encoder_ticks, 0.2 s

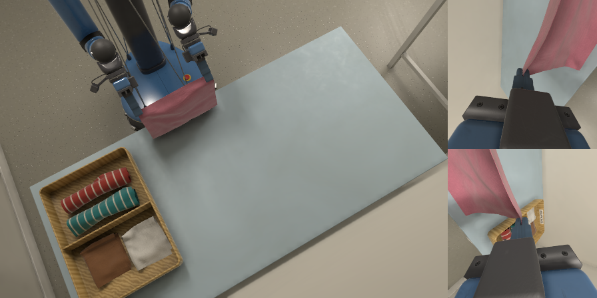R joints -9 8 131 -7 -86 -84, 578 -167 256, 79 0 -61, 61 0 79, 2. L joints -19 10 127 -15 -86 -77, 581 105 254, 79 0 -61, -61 0 -79, 2. Torso joints 672. Base. Camera 1169 -102 1318, -29 11 -95, 48 88 -4
1950,2134,3533,1969,1069,1089,2,1832,2160,3495,1875,1067,1171,2,672,0,0,2048

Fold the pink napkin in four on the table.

1956,2145,3466,1974,1121,1091,0,1847,2171,3429,1886,1117,1174,2,672,0,0,2048
